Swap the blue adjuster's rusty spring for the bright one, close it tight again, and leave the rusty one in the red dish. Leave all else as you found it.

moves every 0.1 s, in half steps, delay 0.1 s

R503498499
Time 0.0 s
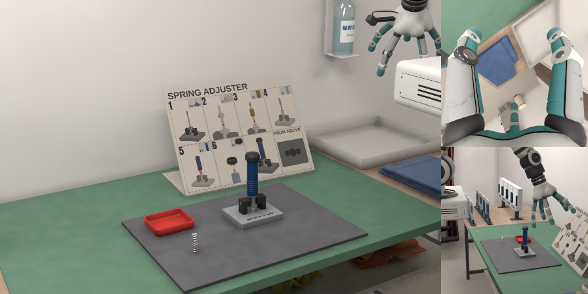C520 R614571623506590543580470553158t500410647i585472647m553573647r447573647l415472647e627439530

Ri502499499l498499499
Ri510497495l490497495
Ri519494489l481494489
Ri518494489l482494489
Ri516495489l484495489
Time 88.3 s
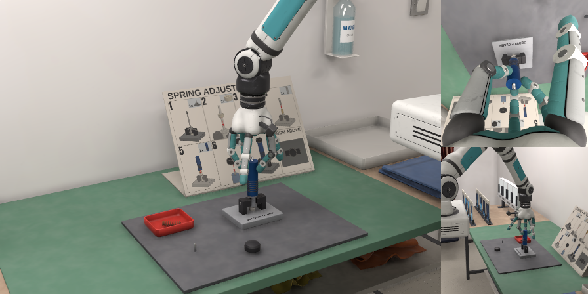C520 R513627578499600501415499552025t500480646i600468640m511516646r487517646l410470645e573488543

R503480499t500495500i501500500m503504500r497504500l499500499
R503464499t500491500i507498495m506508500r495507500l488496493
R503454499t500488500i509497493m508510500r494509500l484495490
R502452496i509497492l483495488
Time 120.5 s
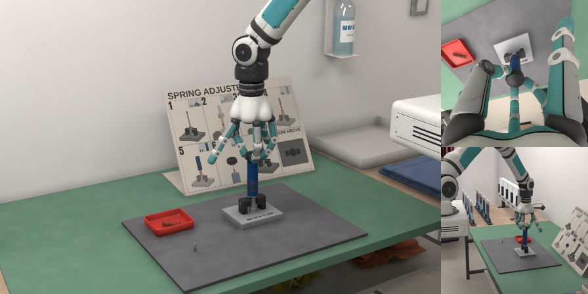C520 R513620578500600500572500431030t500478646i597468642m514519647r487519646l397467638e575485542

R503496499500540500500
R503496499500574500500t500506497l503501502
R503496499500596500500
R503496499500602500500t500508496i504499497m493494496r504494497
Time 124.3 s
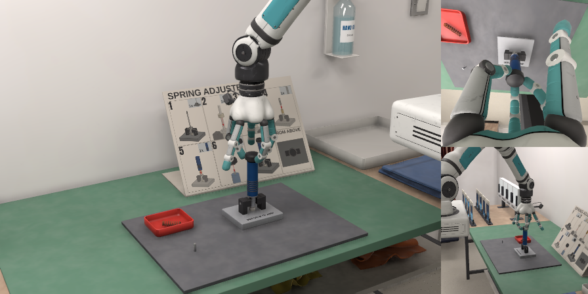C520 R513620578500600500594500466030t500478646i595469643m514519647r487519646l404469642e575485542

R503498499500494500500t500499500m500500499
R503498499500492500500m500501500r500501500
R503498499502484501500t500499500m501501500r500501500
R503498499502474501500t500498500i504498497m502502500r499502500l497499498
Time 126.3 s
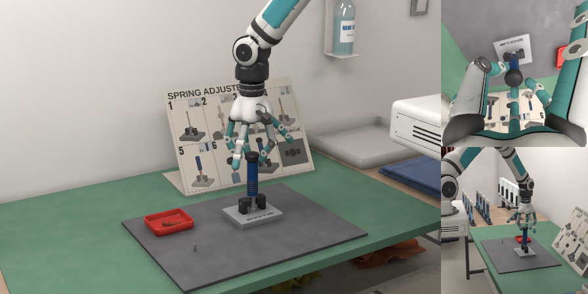C520 R513620578500600500416500554042t500471646i613463629m517524647r483524646l388463629e575485542

R503498499500398500500
R503498499500398500500
R503498499500396500500
R503496499500396500500
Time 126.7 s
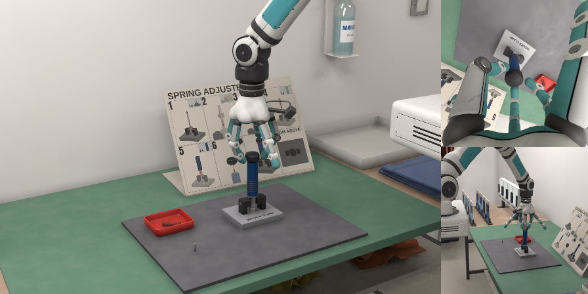C520 R513620578500600500402500478042t500471646i613463629m517524647r483524646l388463629e575485542

R503496499502398501500
R503498499502398501500
R503498499500398500500
R503498499500396500500
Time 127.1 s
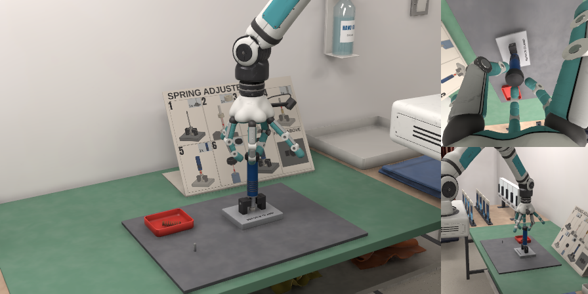C520 R513620578500600500447500415042t500471646i613463629m517524647r483524646l388463629e575485542

R503498499500396500500
R503498499500398500500
R503498499500398500500
R503498499500398500500
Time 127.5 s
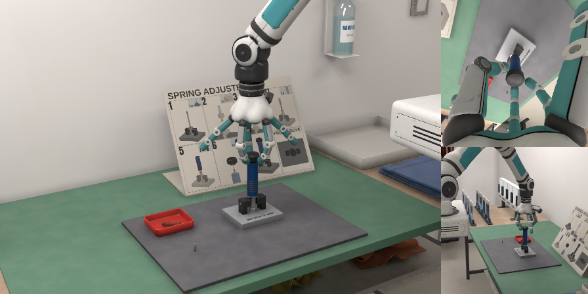C520 R513620578500600500523500403042t500471646i613463629m517524647r483524646l388463629e575485542

R503496499500428500500
R503496499502472501500
hold
R503498499499500502500
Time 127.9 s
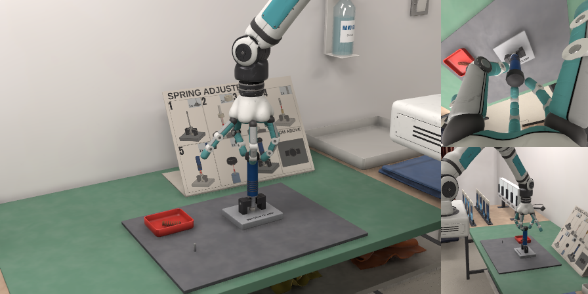C520 R513620578500600501561500421042t500471646i613463629m517524647r483524646l388463629e575485542

hold
hold
R503498499500502500500m499499500
R503498499500504500500t500503500m497496500r502497500
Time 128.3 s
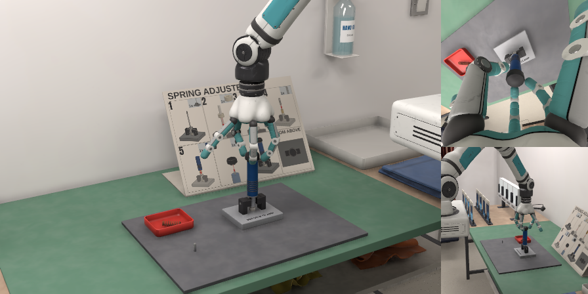C520 R513620579500600500561500421042t500471646i613463629m517524647r483524646l388463629e575485542

R503498499500504500500t500507500m495494500r504494500
R503498499500506500500t500510500m497496499r506492500
R503498499500512500500t500504500m497495499r503496500
R503498499500522500500t500501499m498497499r501499499
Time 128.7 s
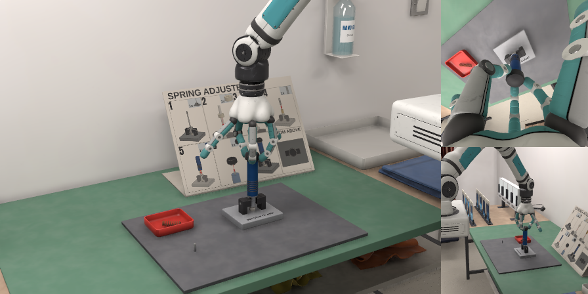C520 R513620579500600500557500418032t500477647i613463629m515520647r486520647l388463629e575485542

R503498499500552500500t500505497i497501503m495494497r503495497l502501503
R503498499500584500500t500509495i494502505m493493495r504493495l505502505
R503498499500598500500i494502505m492493495r504493496l506502505
R503496499500600500500t500510495i494502505m491492495r505492496l506502505
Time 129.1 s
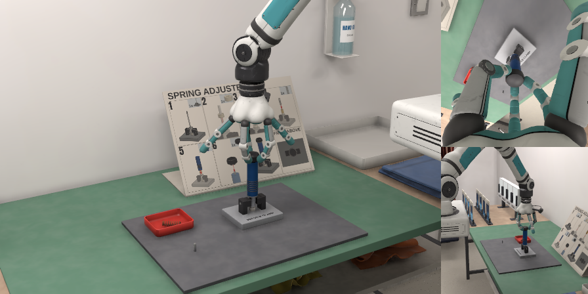C520 R513620579500600500513500401029t500478646i609465633m515518646r487518646l390464632e575485542

R501496498500602500500t500511495i494502505m491492495r506492496l506502505
R501496498500602500500i494502505l506502505
R501496498500600500500t500511494i494502504l506502504
R503496499500600500500i494502504l506502504
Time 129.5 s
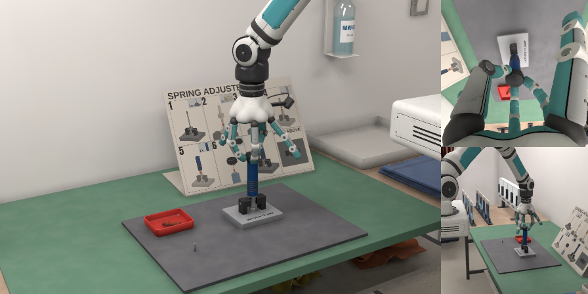C520 R513620579500600500440500420029t500478646i602467638m514518646r487518646l397466638e575485542

R503496499500602500500i494502504l506502504
R501496498500602500500i494502504l506502504
R501496498500600500500
R501496498502600501500
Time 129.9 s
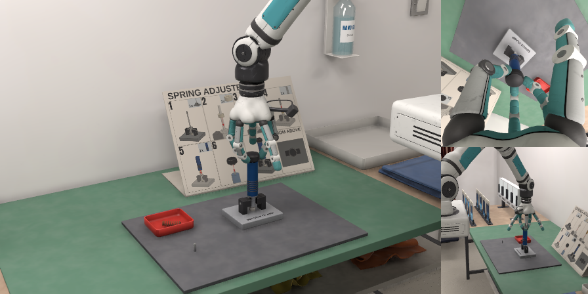C520 R513620579500600500401500485029t500478646i595469643m514517646r487518646l405469643e575485542

R501496498502602501500
R501496498500602500500
R501496498499600502500
R503496499499600502500
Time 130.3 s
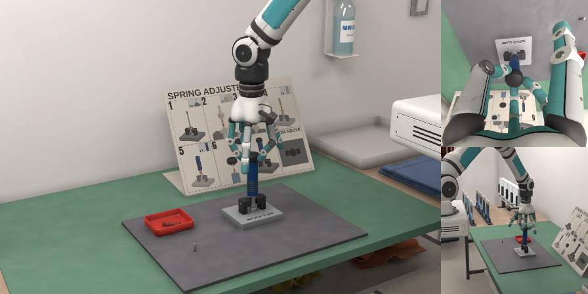C520 R513620579500600500419500558029t500478646i593470644m513517646r486518646l406469643e575485542

R503496499500602500500
R501496498500602500500m492493495r508493495
R501496498500602500500
R501498498500602500500
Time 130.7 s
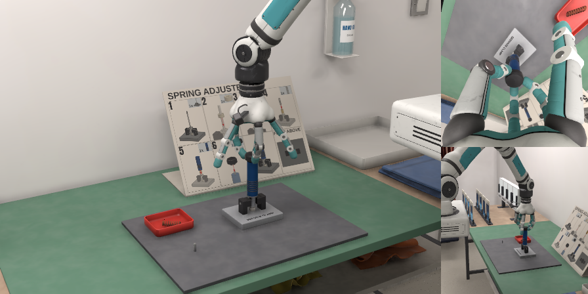C520 R513620579500600500483500599029t500478646i593470644m513518646r486518646l406469644e575485542

R501498498499600502500
R501498498499600502500
R500500500500602500500
R500500500500602500500
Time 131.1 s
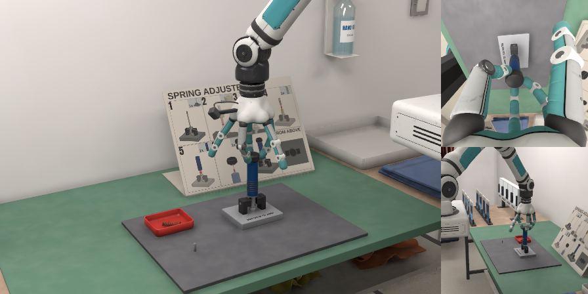C520 R513621578500600500557500582029t500478645i593470644m514518646r487519646l406469644e575485542

R501500498500600500500
R503500499500586500500t500510495m490493495
R503500499502566501500m488494494r504490495
R503500499501538503500
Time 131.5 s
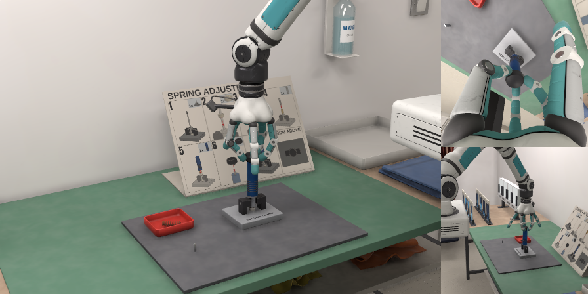C520 R513621578500600500596500528029t500479645i593470644m516516646r490521646l406469644e575486542

R503500499499514502500m486496494r502488495
hold
hold
R503500499500514500500t501510495m485497495r501488495
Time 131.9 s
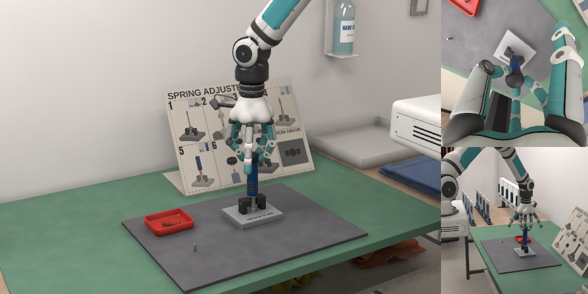C520 R513621579500600500598500517029t500479645i593470644m516516646r490521646l406469644e575485542

R503500499500528500500
R503500499500536500500
R503500499500536500500
R503500497500522500500t501510495m484497495r501486495
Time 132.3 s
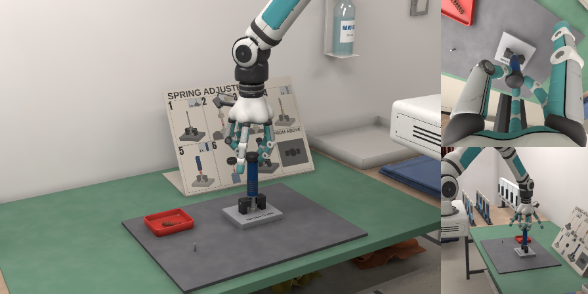C520 R513621579500600500600500498029t500479645i593470644m516517646r489521646l406469644e575485542

hold
hold
R503498499500500500500t501510495m483498494r500485494
hold
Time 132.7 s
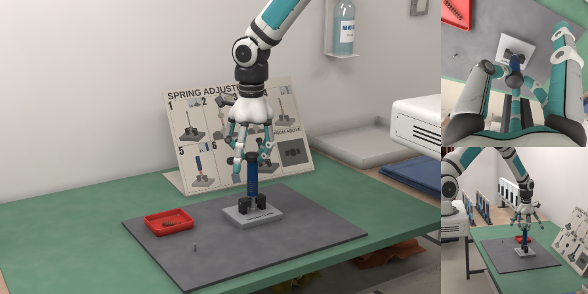C520 R513621579500600500600500492029t500478645i593470644m516516646r489521646l406469644e575485542

Rt501510495m483499494
Rt501510495m484499495
Rt501510495r502484494
Rt501507497m493497497r503491496
R502500495500506500500t500502499m498499499r501498499
R503500493500508500500t500499500m501500500r500501500
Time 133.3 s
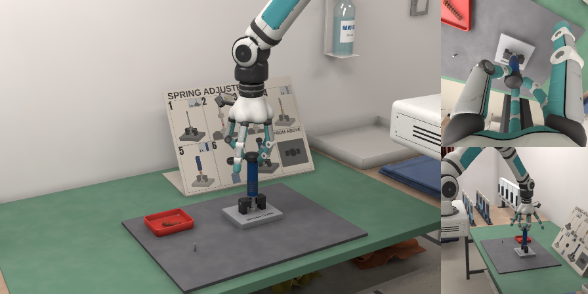C520 R513621579500600500600500492030t500478645i593470644m513517646r487521646l406469644e575485542

Rm500501500
Rt500499500r498500500
Rt500499500m498502500r498500500
R503492497499498502500t500496500m499504500r497503500
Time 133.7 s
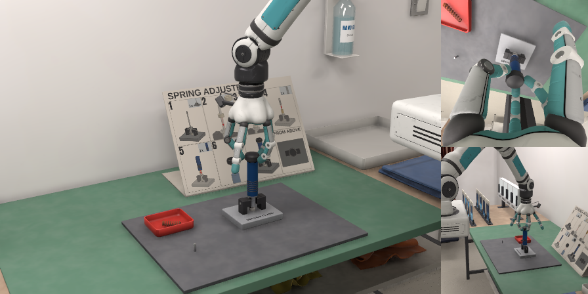C520 R513621579500600500599500489034t500476646i593470644m518518647r487523646l406469644e575485542

R503472497501494503500t500491500i508497495m502509499r495505500l492498495
R505452498503490503500t500489500i513496491m505513499r493508500l487496491
R511440494506484505500t500488501i513496490m507512500r492509501l486496490
R520436489511476509500t500488501i512496491m507510501r492509501l489496491
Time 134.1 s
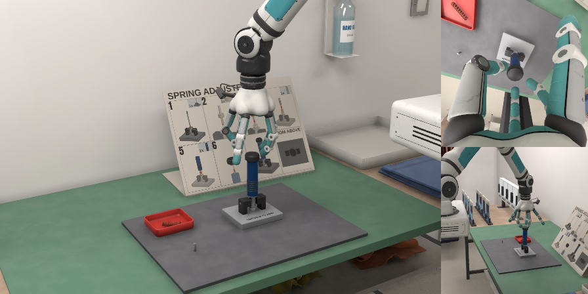C520 R513614578498600502600502495052t500466646i602467638m520528646r481528646l398467638e578482540

R530440483514472513500t500488500i508497493m507508500r492509500l493497493
R536446479513470515500t500491500i506498495m505506500l495498496
R541452477514470513500
R546456475514470513500
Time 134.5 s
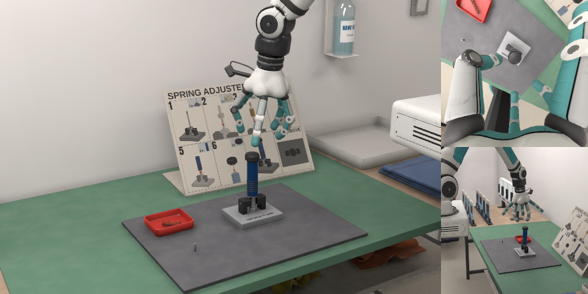C520 R519601575487599510598511517077t500453646i612464630m527537646r473538647l389463630e589470533

R551460470514470513500
R553462469512472512500
R545468474509478509500
R532478482506486505500
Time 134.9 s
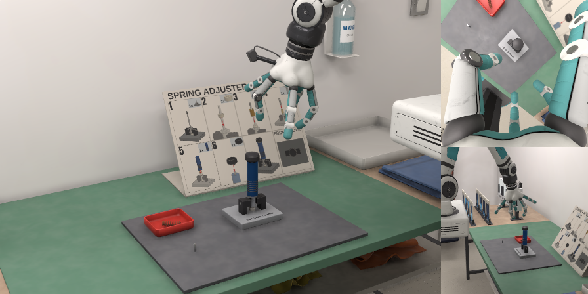C520 R530593568474595516590518539079t500452646i613463629m528538646r472539647l388463629e605460524

R515488491
R505496498
hold
hold
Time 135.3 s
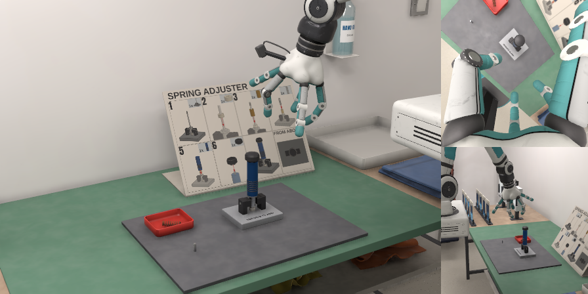C520 R532591567472595517588518544079t500452646i613463629m528538646r472539647l388463629e611458521

R503498499499500502500
hold
hold
hold
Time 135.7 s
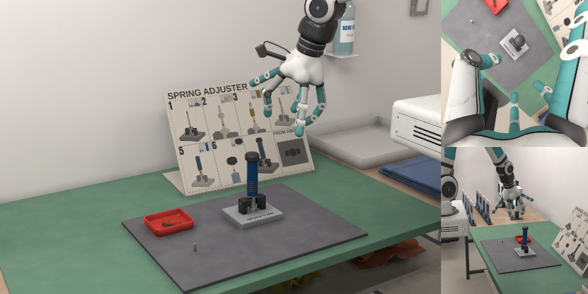C520 R532591567472594517588519544079t500452646i613463629m528538646r472539647l388463629e611458521

hold
hold
hold
hold
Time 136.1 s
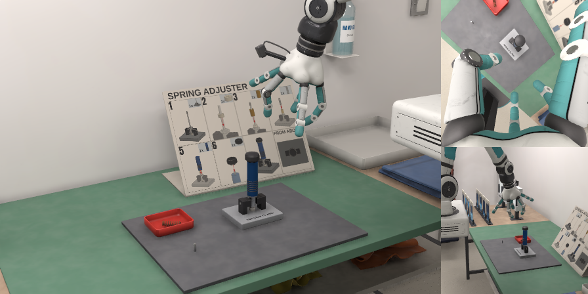C520 R532591567472594517588519544079t500452646i613463629m528538646r472539647l388463630e611458521

hold
hold
hold
hold
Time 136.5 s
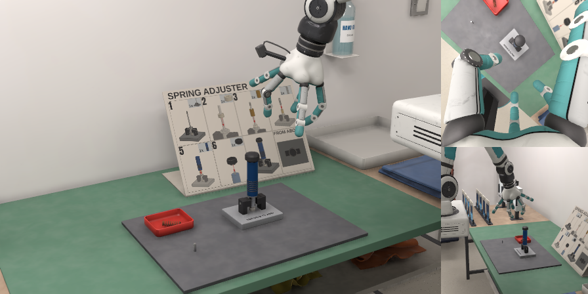C520 R532591567472594517588519544079t500452646i613463629m528538646r472539647l388463630e611458521

done
